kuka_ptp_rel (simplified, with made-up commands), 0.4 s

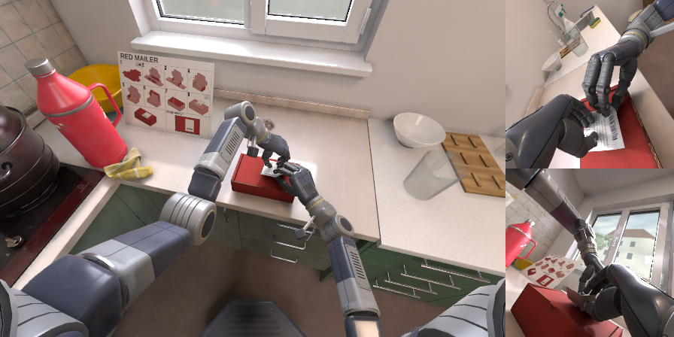R joints -24 -5 27 82 121 -42 -111, 520 -85 899, 68 57 -46, 45 16 88, 9, tips 14 36 124, 20 60 125, 4 58 125, -13 55 122, -27 57 109. L joints -19 55 0 39 33 -80 -68, 578 -77 878, 0 3 -100, -7 100 2, 15, tips 15 -33 122, 21 -63 123, 4 -63 123, -13 -69 122, -27 -72 109. Torso joints 613. Base. Head 0 52. Camera 107 -1 1467, 61 0 -79, 0 -100 0

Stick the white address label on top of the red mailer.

R: PTP_REL {A1 -0.22, A2 -2.78, A3 -1.65, A4 2.32, A5 2.70, A6 1.32, A7 -1.65}
R: GRIP(24.8)
R: SET_thumb({thumb_x 0.9, thumb_y -4.0, thumb_z -0.8})
R: SET_index({index_x 1.0, index_y -1.2, index_z 0.0})
R: SET_little({little_x 0.0, little_y 1.2, little_z 0.1})
L: PTP_REL {A1 -0.05, A2 -0.14, A3 -0.04, A4 0.33, A5 -0.03, A6 -0.10, A7 0.14}
L: GRIP(23.6)
L: SET_thumb({thumb_x -0.9, thumb_y 4.4, thumb_z 0.5})
L: SET_index({index_x -0.1, index_y -3.1, index_z 0.6})
L: SET_middle({middle_x 0.0, middle_y -1.5, middle_z 0.4})
